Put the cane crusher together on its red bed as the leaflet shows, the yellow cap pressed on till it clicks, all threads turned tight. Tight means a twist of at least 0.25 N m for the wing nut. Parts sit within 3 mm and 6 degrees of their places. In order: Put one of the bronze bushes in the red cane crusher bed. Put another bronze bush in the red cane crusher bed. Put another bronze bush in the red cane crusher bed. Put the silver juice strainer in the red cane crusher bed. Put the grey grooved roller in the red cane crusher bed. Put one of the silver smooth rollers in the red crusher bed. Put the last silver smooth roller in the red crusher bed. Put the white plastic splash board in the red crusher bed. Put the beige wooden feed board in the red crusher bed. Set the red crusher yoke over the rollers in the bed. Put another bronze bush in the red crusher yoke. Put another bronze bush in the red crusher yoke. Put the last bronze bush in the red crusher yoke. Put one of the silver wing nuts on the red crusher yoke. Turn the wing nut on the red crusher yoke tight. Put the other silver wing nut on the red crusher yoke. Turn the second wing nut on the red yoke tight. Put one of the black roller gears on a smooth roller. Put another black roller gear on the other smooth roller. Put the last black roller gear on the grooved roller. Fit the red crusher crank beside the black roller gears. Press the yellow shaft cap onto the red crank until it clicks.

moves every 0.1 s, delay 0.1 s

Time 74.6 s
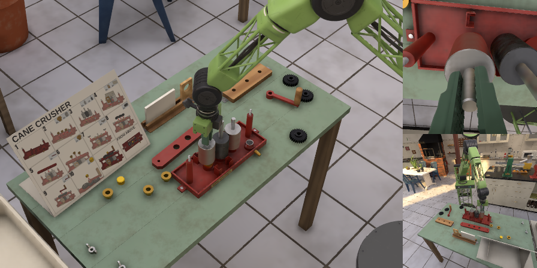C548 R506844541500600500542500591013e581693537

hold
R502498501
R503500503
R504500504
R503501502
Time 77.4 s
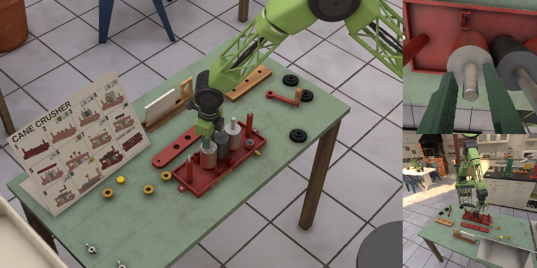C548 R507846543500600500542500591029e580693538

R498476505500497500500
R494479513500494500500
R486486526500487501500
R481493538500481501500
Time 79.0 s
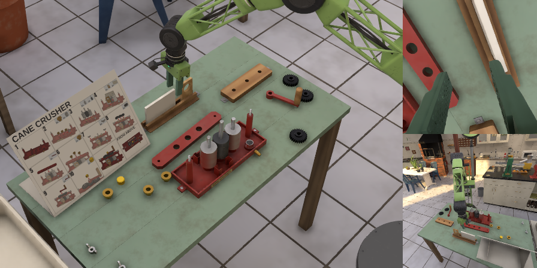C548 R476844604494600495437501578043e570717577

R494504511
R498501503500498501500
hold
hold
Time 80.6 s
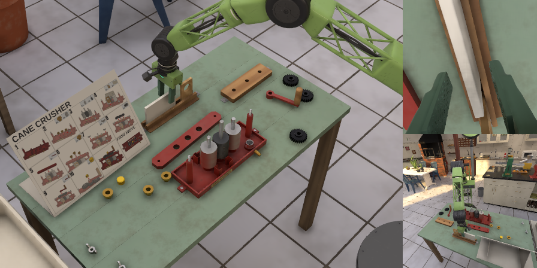C548 R469859607494600494429500570040e563731580

R500500500500500500465
hold
R500500500
hold
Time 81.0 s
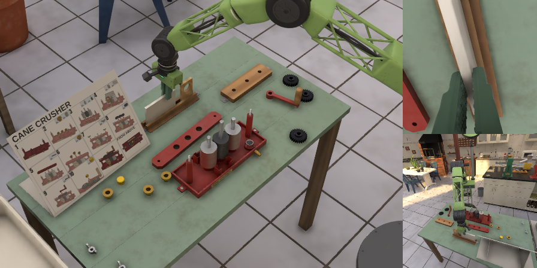C548 R469859607494600494429500570009e563731580

hold
R500490500
R500481500
R503477497
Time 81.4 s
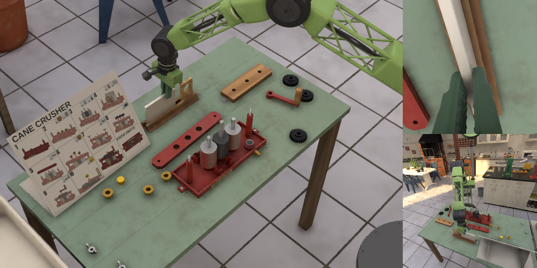C548 R469857607494600494429500570009e564730580

R506480494
R517483484
R529486473
R537489465
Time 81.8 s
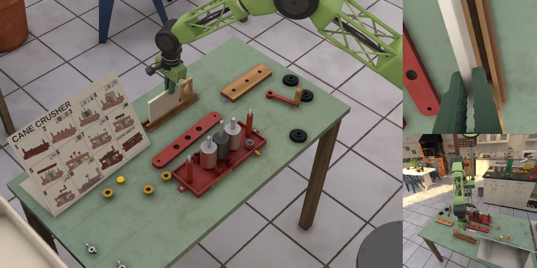C548 R474849602494600494429499570009e568722577

R539492462
R541493462
R541493462
R541495461
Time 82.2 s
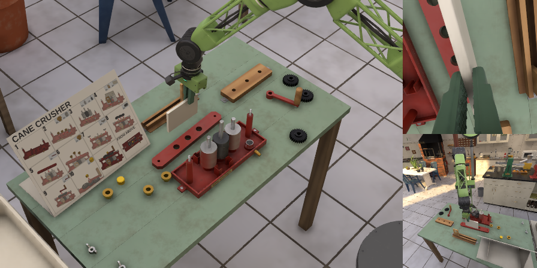C548 R492845586493600495429499570009e576705568

R540497462
R539499464
R535502467
R524506477
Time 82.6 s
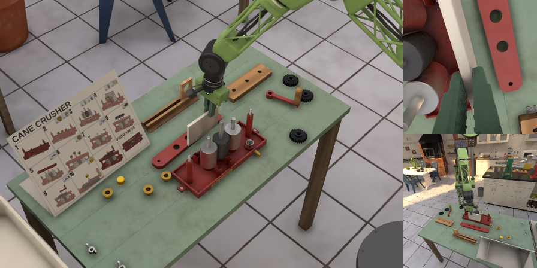C548 R511845569493600495429499570009e585691557

R513509487
R505507496
R501502499
hold
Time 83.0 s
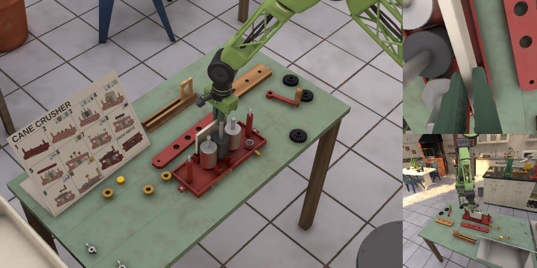C548 R514847566494600494429500570009e585691555

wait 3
R500501500
R500503501
R500505501
R500505500
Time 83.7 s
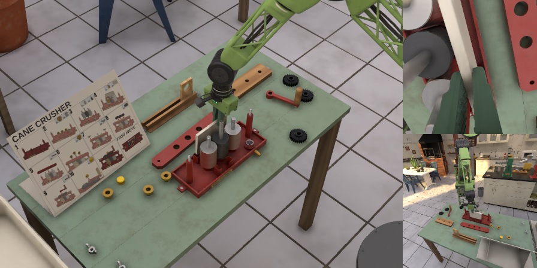C548 R514848566494600494429500570009e585691556

R500505500
R500505500
R500506500
R500505500
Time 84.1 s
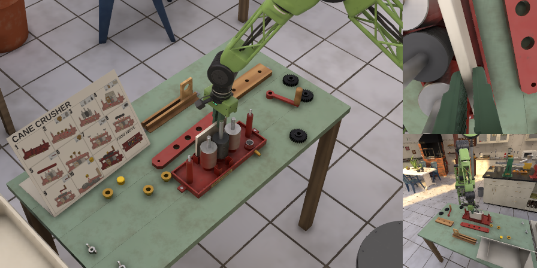C548 R514851566494600494429500570009e583693556

R500505500
R500505500
R500505500
R500505500
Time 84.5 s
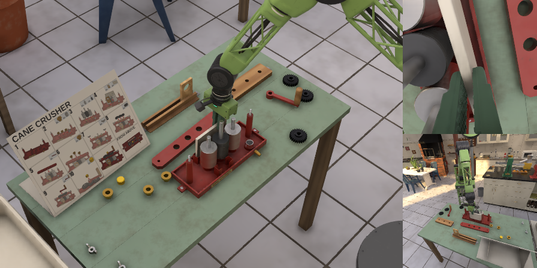C548 R514853566494600494429500570009e582695556

R500505500
R500506500
R500506500
R500506500
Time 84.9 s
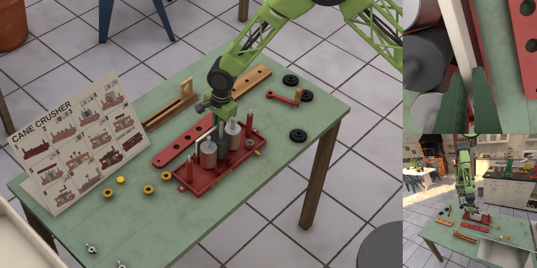C548 R514855566494600494429500570009e581696557

R500505500
R500505500
R500504500
hold
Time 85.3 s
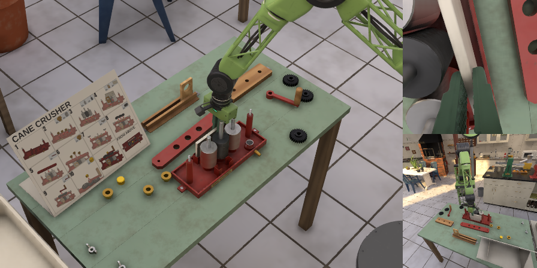C548 R514858566494600494429500570009e579698557

hold
R500500500
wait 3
R500500500500500500510
R500500500500500500505
hold
hold
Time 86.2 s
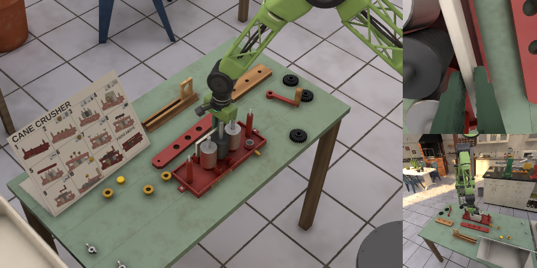C548 R514858566494600494429500570014e579698557

R500497500
R499490499
R499483499
R500480500
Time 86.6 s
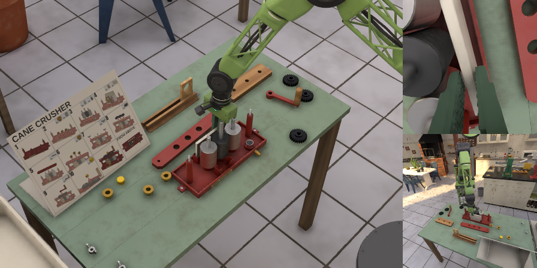C548 R514856566494600494429500570014e580697556

R498480506500500500530
R494482516500500499500
R490486527501500498500
R486491538502500497500
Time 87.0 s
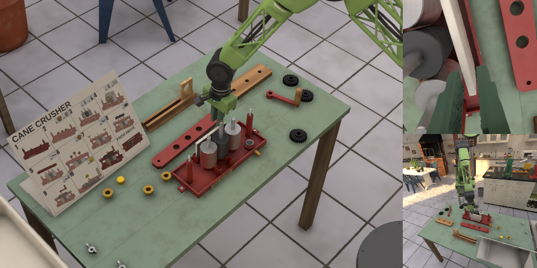C548 R513848569494600494429500570021e584692557

R483495545503500497500
R482498548503500498500
R482500547503500498500
R482501547503500497500
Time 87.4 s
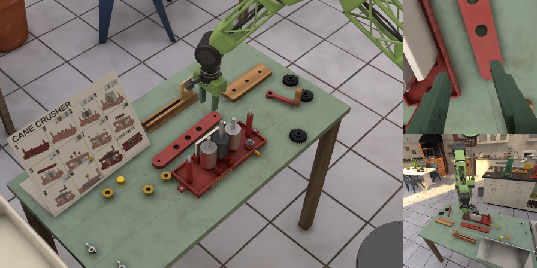C548 R506845587498600498429500570044e583697567

R482502548503500497500
R482502548503500498500
R482501548503500498500
R482503547503500498500
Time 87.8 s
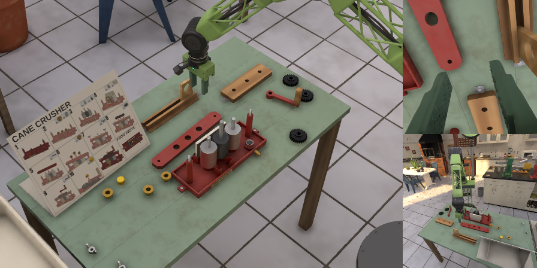C548 R498845608503600502429501570044e578706577

R484504543503500498500
R488503533503500498500
R492503522
R496501510
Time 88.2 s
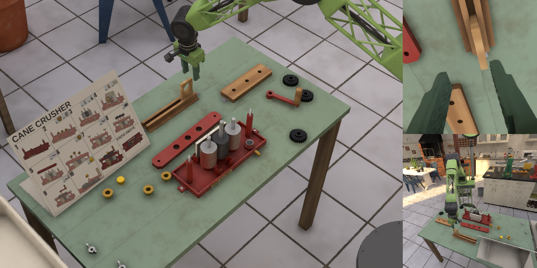C548 R491847626506600505429501570044e574717586

R500501503
hold
hold
hold
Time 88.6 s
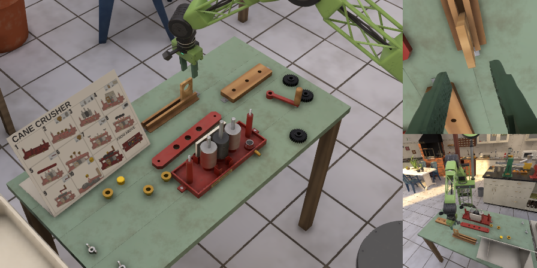C548 R490847628506600506429500570044e574718588

hold
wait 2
R495508496
R491516492
R492522493
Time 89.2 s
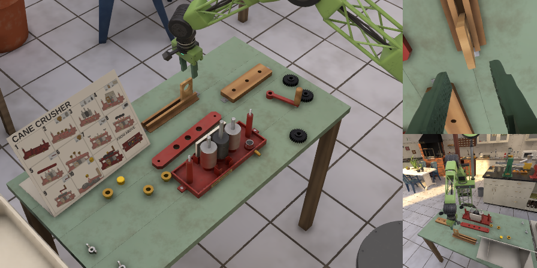C548 R490848628506600506429500570044e573719587

R497521497
R499519499
R500516500
R500507500
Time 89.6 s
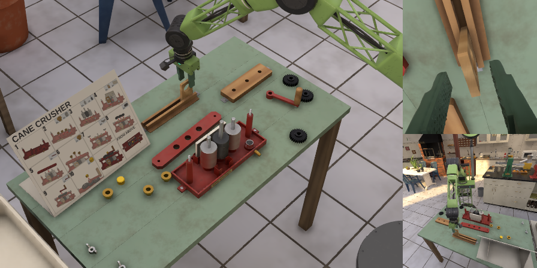C548 R487857626506600506429500570044e569725587

hold
R500500500500500500460
R500500500500500500460
R500500500500500500460
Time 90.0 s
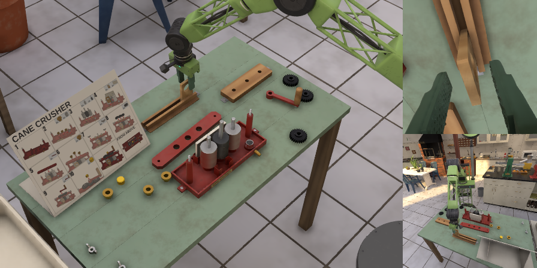C548 R487859626506600506429500570043e569726587

R500500500500500500467
hold
hold
hold
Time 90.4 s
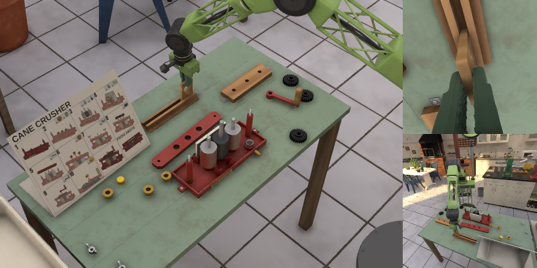C548 R487859626506600506429500570009e569726587

hold
R500493500
R500486500
R500480500
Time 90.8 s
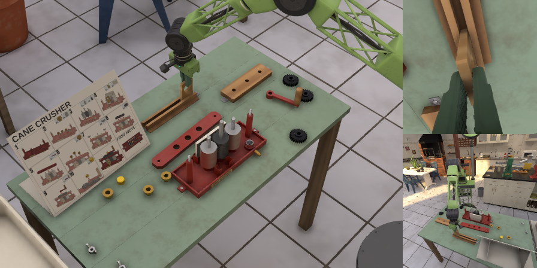C548 R487858626506600506429500570009e569726587

R500478500
R500473500
R500469500
R500472500
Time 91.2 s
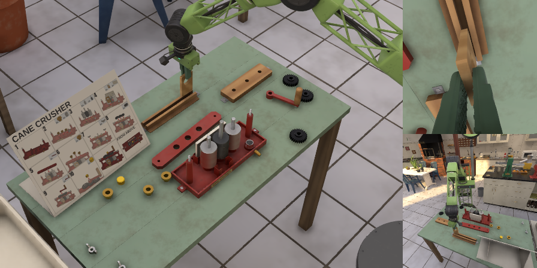C548 R487847626506600506429500570009e573718586

R500480500
R500490500
hold
hold
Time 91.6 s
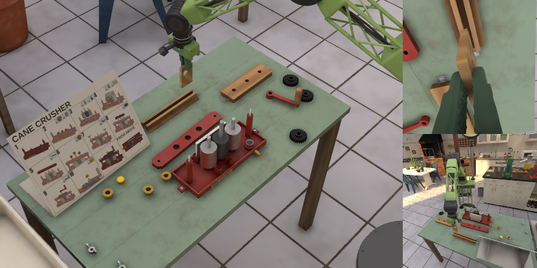C548 R487839626506600506429500570009e574716585

hold
hold
B500501501
B503507505
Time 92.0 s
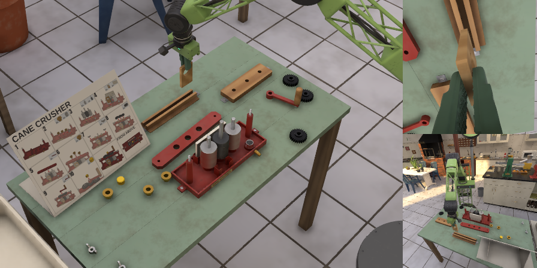C548 R487839626506600506429500570009e574716585

B507518513
B512532523
B518543531
B523550537
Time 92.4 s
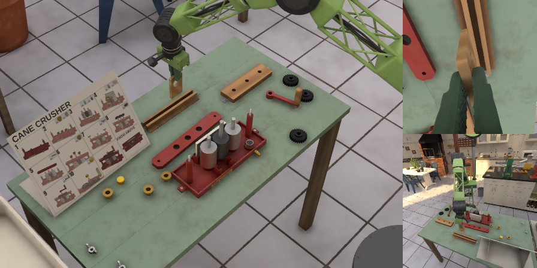C548 R476839606506600506425500567009e567716574

B525554540
B527554541
B528550539
B526544534
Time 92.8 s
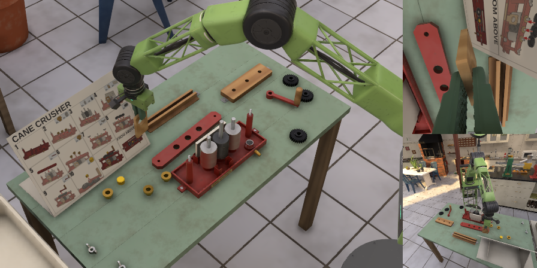C548 R448839558505600507418500557009e544716537

B521535527
B515524520
B508511510
hold
